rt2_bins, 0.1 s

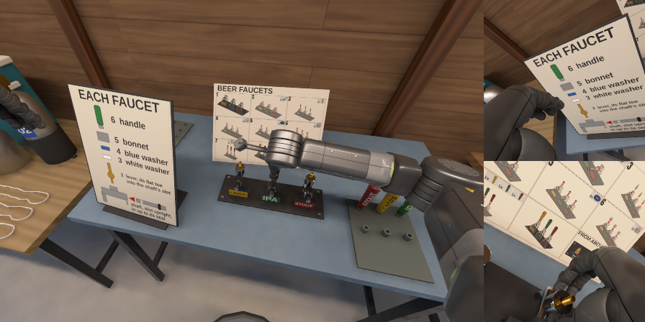R 479 -184 128, 0 0 -100, 91 -42 1, 21, tips 16 30 124, 24 66 125, 6 65 125, -10 43 56, -22 42 51. L 342 270 423, 0 0 -100, -100 0 0, 96, tips 15 12 123, 21 -106 124, 4 -106 125, -13 -107 122, -28 -104 102. Base. Head -9 45. Camera 72 -13 619, 69 -11 -71, -16 -99 0

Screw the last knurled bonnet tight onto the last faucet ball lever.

0 128 128 128 128 128 135 238 128 122 130 129 132 129 128 131 129 128 128 128 128 128 128 128 128 128 128 128 128 0 128 128 128 128 128 128 128 128 128 128 128 128 128 128 128 128 128 128 128 128
